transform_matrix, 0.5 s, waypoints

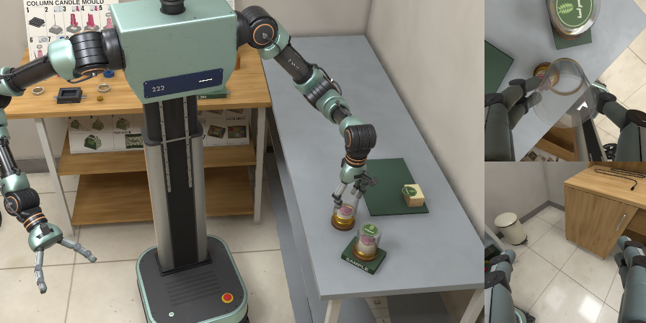R 394 -417 952, 80 34 -50, 41 -91 2, 126, tips 0 -75 146, 12 74 147, -12 74 147. L 423 410 995, 0 0 -100, 34 -94 0, 61, tips 0 39 145, 12 -38 146, -12 -39 146. Base. Camera 1405 -295 2140, -71 26 -65, 34 94 1
right matrix: 0.448 0.407 0.796 0.394 0.220 -0.913 0.343 -0.417 0.867 0.021 -0.498 0.952; gripper: 0.126; thumb: 0.000 -0.075 0.146; index: 0.012 0.074 0.147; middle: -0.012 0.074 0.147
left matrix: 0.940 0.341 -0.001 0.423 0.341 -0.940 0.000 0.410 -0.001 0.000 -1.000 0.995; gripper: 0.061; thumb: 0.000 0.039 0.145; index: 0.012 -0.038 0.146; middle: -0.012 -0.039 0.146
base: 0.000 0.000 0.000

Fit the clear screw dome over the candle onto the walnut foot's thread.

right matrix: 0.447 0.406 0.797 0.393 0.220 -0.913 0.342 -0.417 0.867 0.023 -0.498 0.952
left matrix: 0.592 0.806 0.001 0.377 0.806 -0.592 -0.006 0.444 -0.004 0.004 -1.000 0.991; gripper: 0.046; thumb: 0.000 0.016 0.140; index: 0.012 -0.019 0.143; middle: -0.012 -0.020 0.143
